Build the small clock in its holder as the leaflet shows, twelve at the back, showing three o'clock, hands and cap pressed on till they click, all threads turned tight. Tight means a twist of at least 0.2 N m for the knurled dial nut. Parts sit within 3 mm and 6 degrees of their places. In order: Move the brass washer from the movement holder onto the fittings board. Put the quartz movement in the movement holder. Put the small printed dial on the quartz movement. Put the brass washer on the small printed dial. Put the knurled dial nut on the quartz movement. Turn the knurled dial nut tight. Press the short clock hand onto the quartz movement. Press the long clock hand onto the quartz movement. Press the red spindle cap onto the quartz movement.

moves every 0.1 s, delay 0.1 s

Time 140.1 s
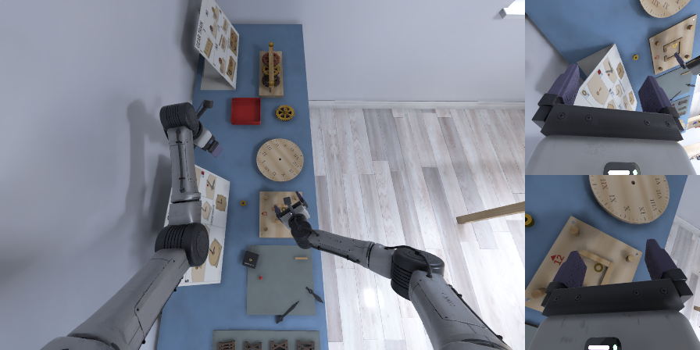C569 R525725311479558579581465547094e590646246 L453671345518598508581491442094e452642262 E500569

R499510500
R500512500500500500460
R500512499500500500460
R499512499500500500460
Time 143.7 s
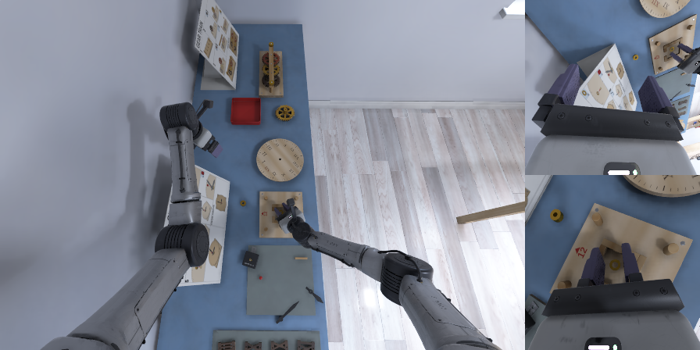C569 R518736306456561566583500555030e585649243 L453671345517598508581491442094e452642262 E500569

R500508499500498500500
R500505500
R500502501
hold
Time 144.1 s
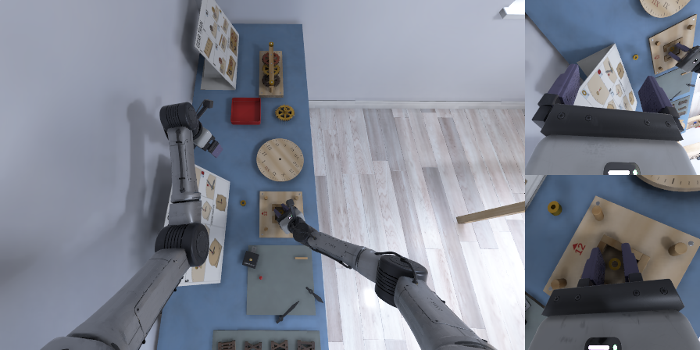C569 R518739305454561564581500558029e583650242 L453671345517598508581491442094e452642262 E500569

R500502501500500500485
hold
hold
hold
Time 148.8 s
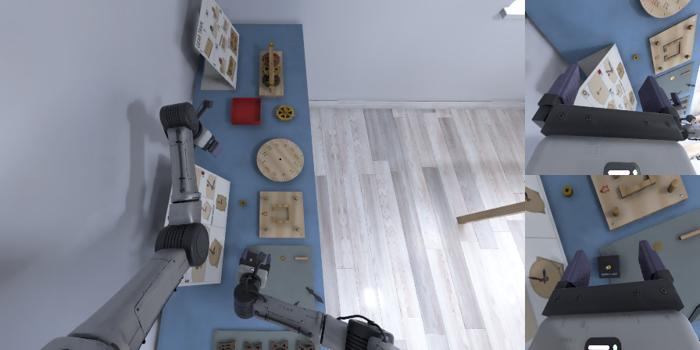C569 R492720258517571568597500475075e558660205 L453671345517598508581491442094e452642262 E500569

R490507500
R498504500
R500502499500500500500
hold
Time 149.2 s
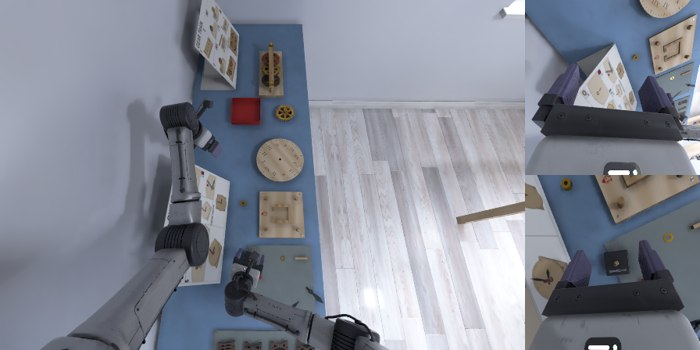C569 R489722258519572567596500473075e554660206 L453671345518598508581491442094e452642262 E500569

hold
R500503500
R499506500
R499511500
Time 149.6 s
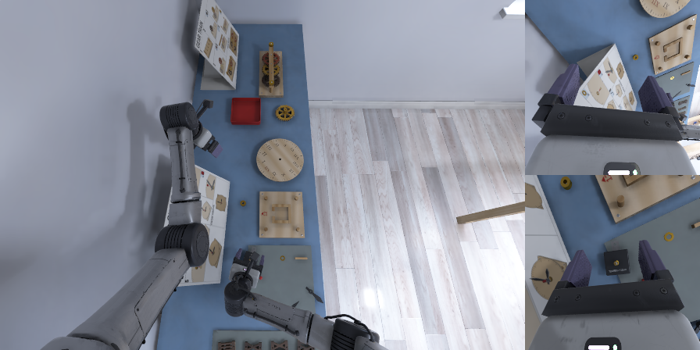C569 R489723258519572566596500472075e554660206 L453671345518598508581491442094e452642262 E500569

R499516500500501499500
R500520500
R499521500500500500500
R500521500
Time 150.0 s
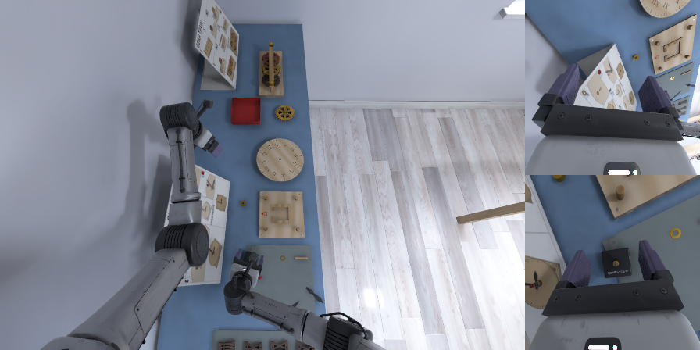C569 R489731258520572567596500472075e549659207 L453671345517598508581491442094e452642262 E500569

R501519499
R500514499
R500509500
R500504500
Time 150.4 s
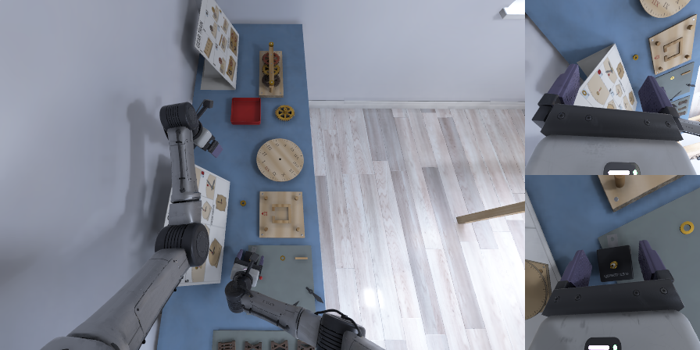C569 R489737258520572567596500472075e546659209 L453671345517598508581491442094e452642262 E500569

hold
hold
R500500500500500500460
R500500500500500500460
R500500500500500500460
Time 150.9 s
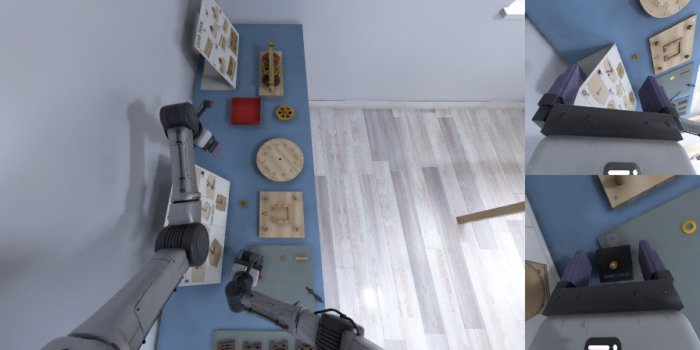C569 R489738258520572566596500472071e545659209 L453671345518598508581491442094e452642262 E500569

R500500500500500500460
R500500500500500500460
R500500500500500500490
R500500500500500500490
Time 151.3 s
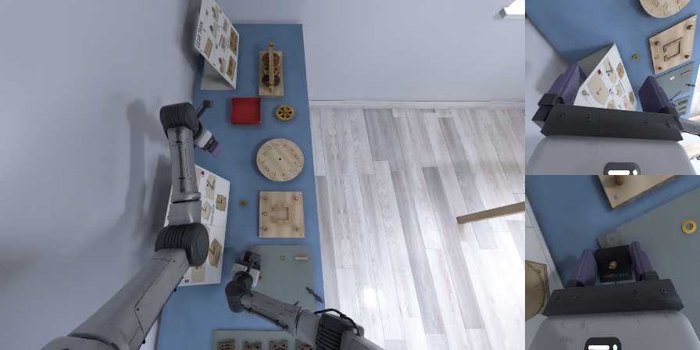C569 R489738258520572566596500472055e545659209 L453671345518598508581491442094e452642262 E500569

R500500500500500500490
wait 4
R500495500
R500490500
R500481500
R501473500
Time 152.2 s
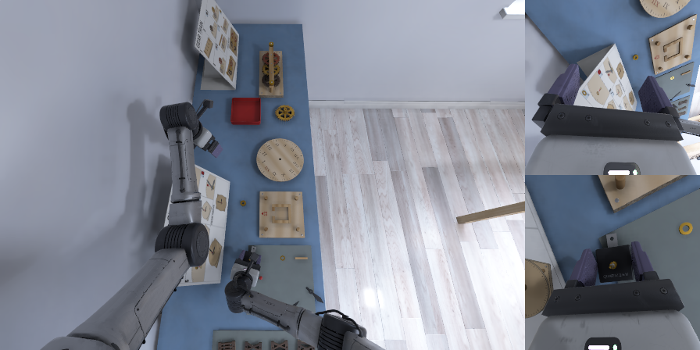C569 R489735258519572566596500472055e546659208 L453671345518598508581491442094e452642262 E500569

R500468500
R500469501
R500476501
R501485500
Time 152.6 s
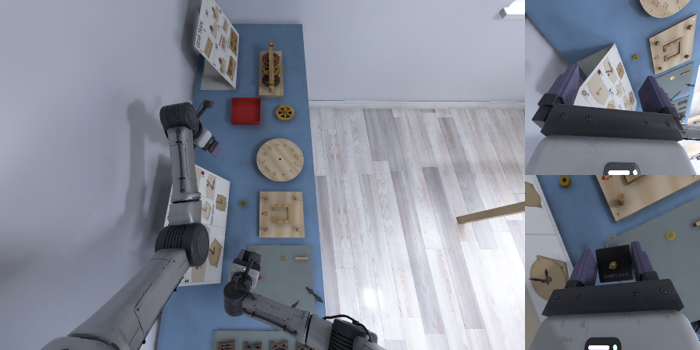C569 R489722258519572566596500472055e552660206 L453671345518598508581491442094e452642262 E500569

R501493500
hold
hold
R499500500
hold
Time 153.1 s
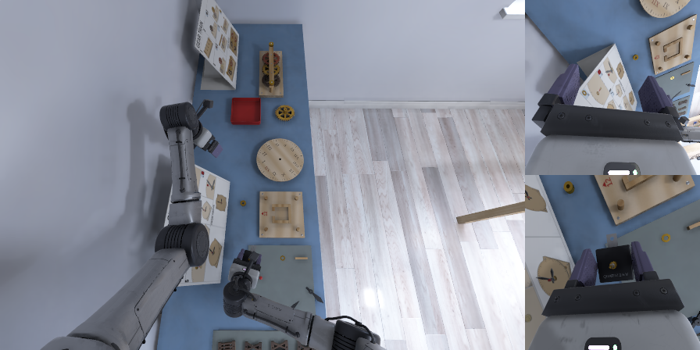C569 R489720258520572566596500472055e554660205 L453671345518598508581491442094e452642262 E500569

hold
hold
R499500499
hold
hold
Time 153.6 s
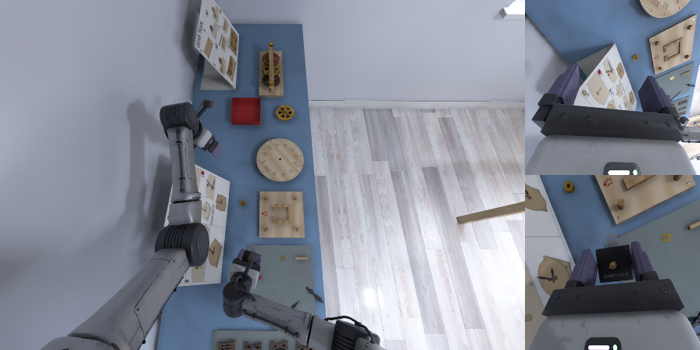C569 R489720258520572566596500472055e554660205 L453671345518598508581491442094e452642262 E500569

hold
hold
B506500500
B517500500
B531500500
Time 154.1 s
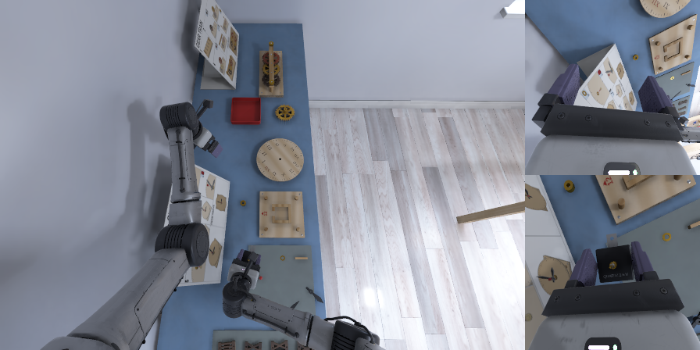C569 R489720258520572566596500472055e554660205 L453671346517598508581490442094e452642262 E500569

B543500500
B552500500
B559500500
B564500500
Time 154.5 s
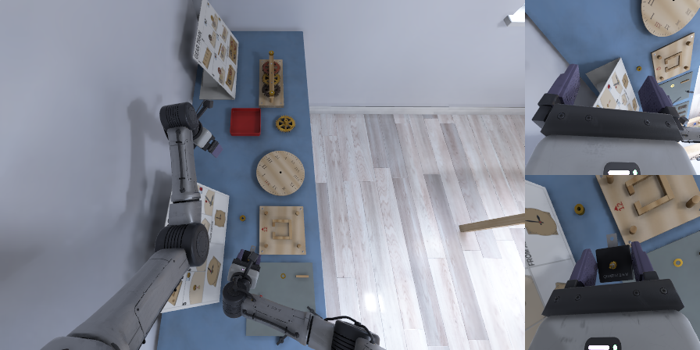C569 R491720259519572567596500472055e556660203 L454671346517598509581491442094e454643260 E500569

B567499500
B566499500
B563500500
B557500500
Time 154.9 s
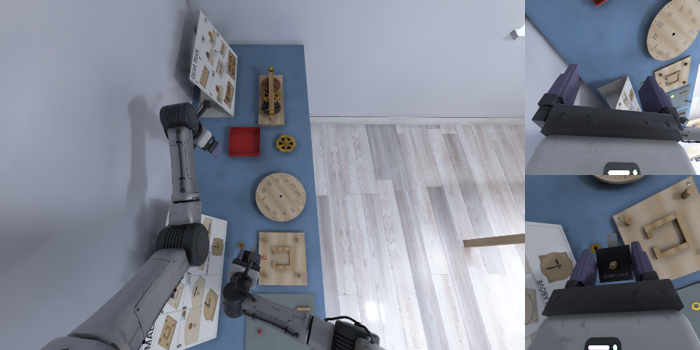C569 R491718262520572567596500472055e555658205 L454669349518598509581491442094e454640262 E500569

B549500500
B538500500
B526500500
B513500500
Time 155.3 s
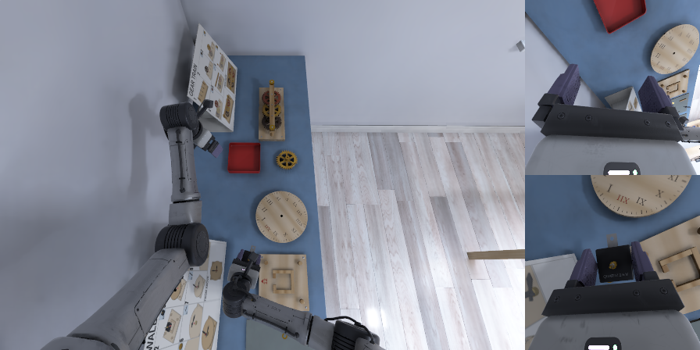C568 R489719259520572567596500472055e554659204 L453670346517598509581491442094e452641261 E500569

hold
hold
hold
hold
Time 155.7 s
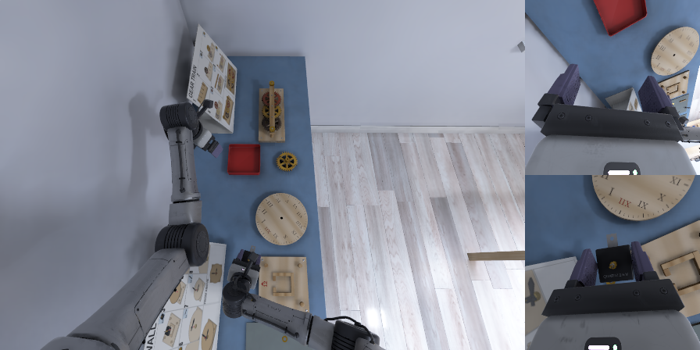C569 R489719256520572566596500471055e554659203 L454670344518598508580491441094e453641261 E500569

hold
hold
R502500499500497500500
R504500497500492500500
R508500494500485500500
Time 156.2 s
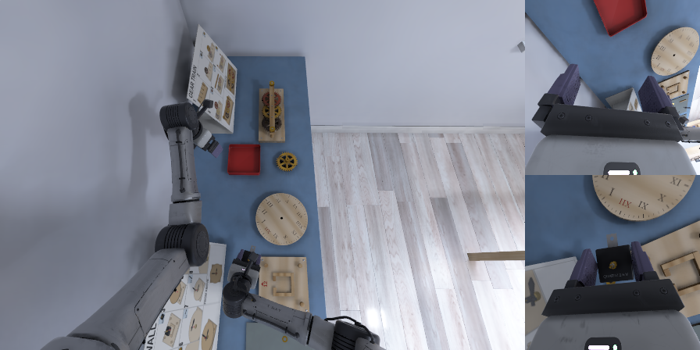C569 R489719256519572567596500473055e555659203 L454670344518598508580491441094e453641261 E500569

R511501491500478500500
R514503489500472500500
R516504487500469500500
R517505487500467500500
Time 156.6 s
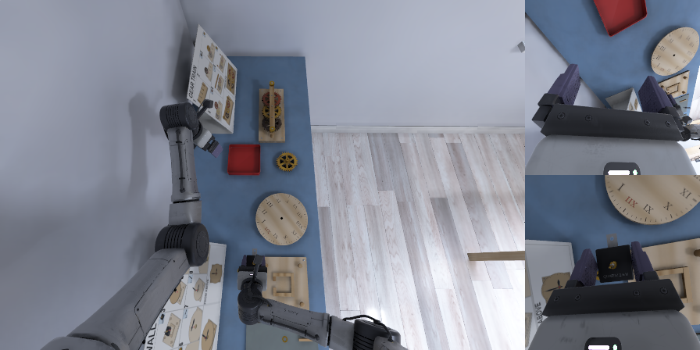C569 R493719253499572569600500502055e569658204 L454670344518598508580491441094e453641261 E500569

R516507486500466500500
R516507485500466501500
R517507484500467501500
R518507484500467500500
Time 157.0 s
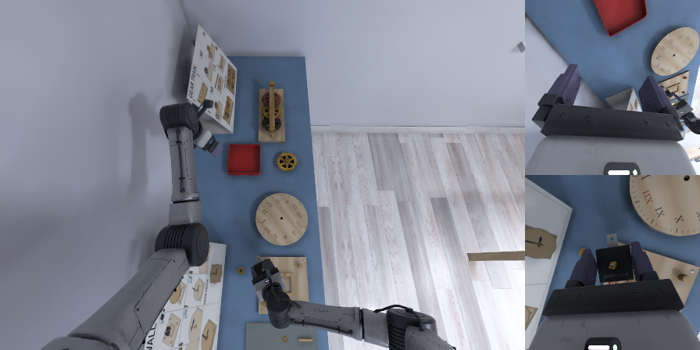C569 R500722247467572561588500548055e589654212 L454670344518598508580491441094e453641261 E500569

R517508484500467500500
R517508484500466500500
R519508483499466500500
R519508484499467500500
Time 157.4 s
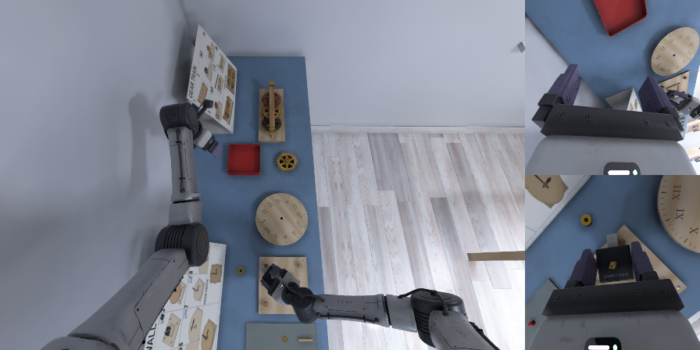C569 R507725240442572539556499583055e602647222 L454670344518598508580491441094e453641261 E500569

R518508484500468500500
R515508486500473500500
R513508489500479500500
R508507494500487500500
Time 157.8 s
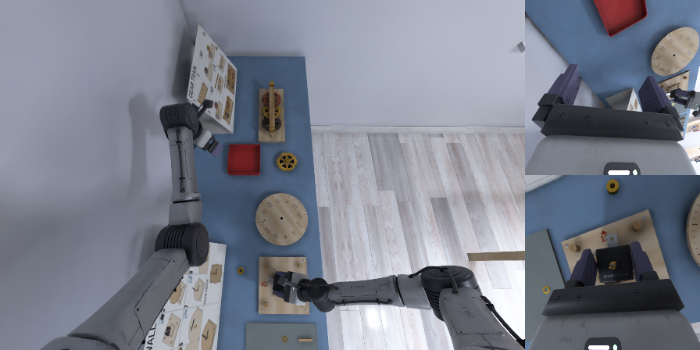C569 R515728233431572510514500599055e607640235 L454670344517598508580491441094e453641261 E500569

R504505497500493500500
R501503499
hold
hold
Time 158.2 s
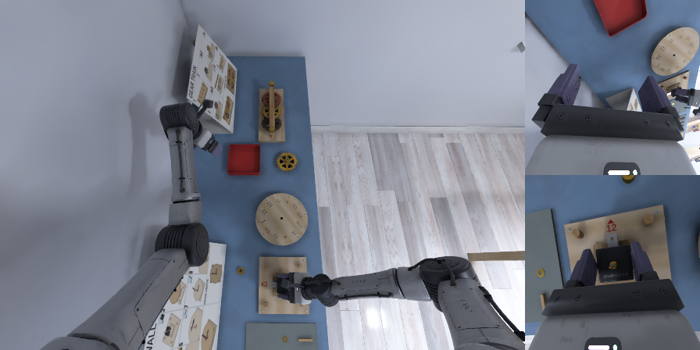C569 R517730231430572501501500600055e607639239 L454670344518598508580491441094e453641261 E500569

hold
R499501500498500501500
R499503499497499503500
R499504498496499504500
R500504499496500504500
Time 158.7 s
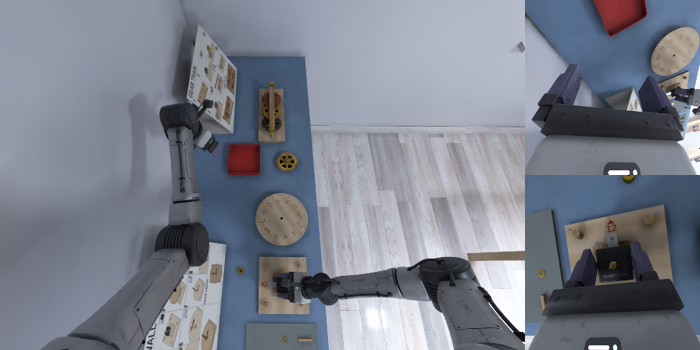C569 R517731231429570499501502600055e606639238 L454670344518598508580491441094e453641261 E500569

R500503501497500503500
R501504501
R501503500
R502502501
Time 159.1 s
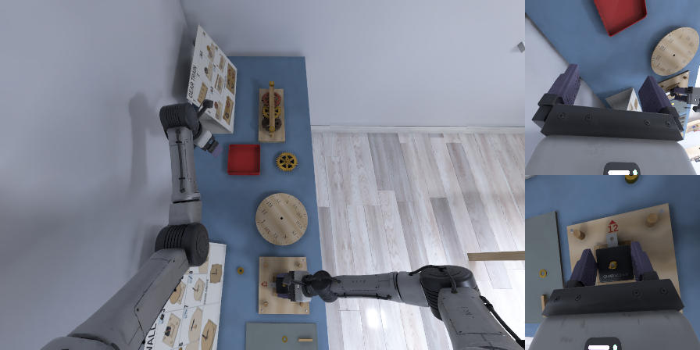C569 R517732231426567496500506600055e606641234 L454670344518598508580491441094e453641261 E500569

R502502502500500499500
R501502502502500498500
R499503500503500497500
R498505498504500496500
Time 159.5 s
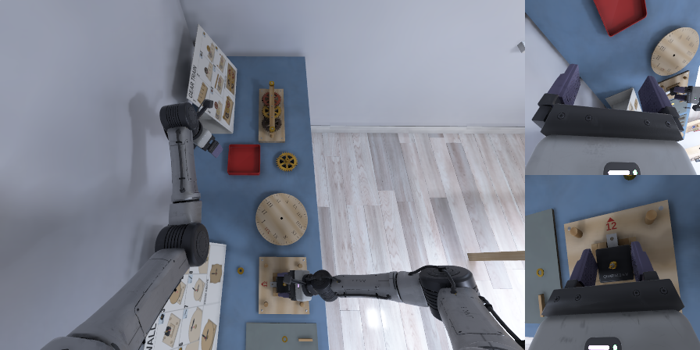C569 R517733231427568497501505600055e606641234 L454670344518598508580491441094e453641261 E500569

R498505498504500496500
R499504499
R500502500501500499500
hold
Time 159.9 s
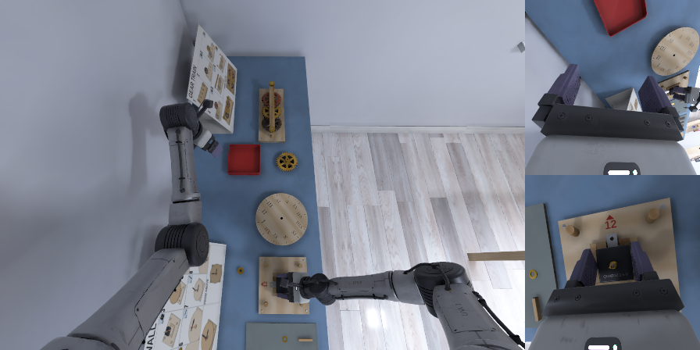C569 R517735231430572500501500600055e604642236 L454670344518598508580491441094e453641261 E500569

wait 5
R501501500
hold
hold
R500500500
hold
hold
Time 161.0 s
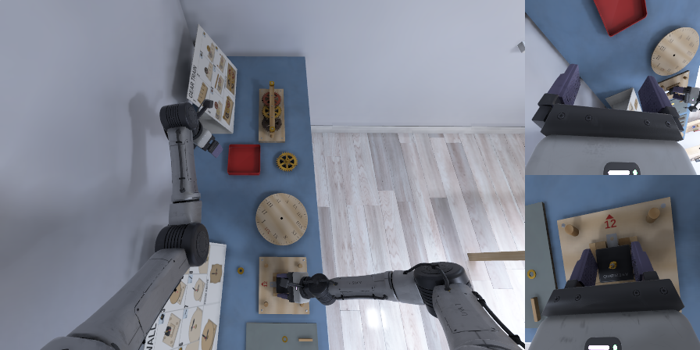C569 R517735231431572501501500600055e604642236 L454670344518598508580491441094e453641261 E500569

hold
R500500500500500500516
hold
hold
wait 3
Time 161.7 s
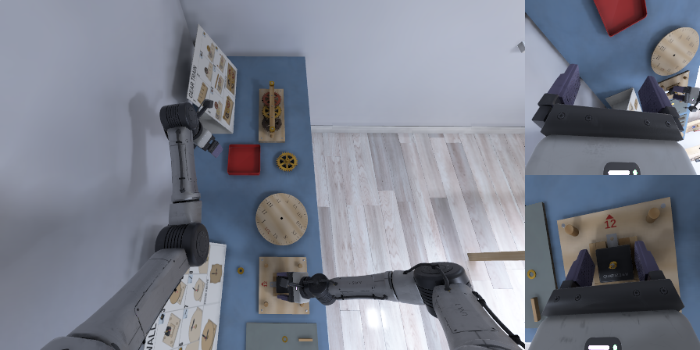C569 R517735231431572501501500600069e604642236 L454670344518598508580491441094e453641261 E500569

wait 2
R500497500 L503503496500503500500
R501493500 L506507491500506501500
R502486501500503499500 L512516484500511501500
R503478504500506499500 L517525479500515501476
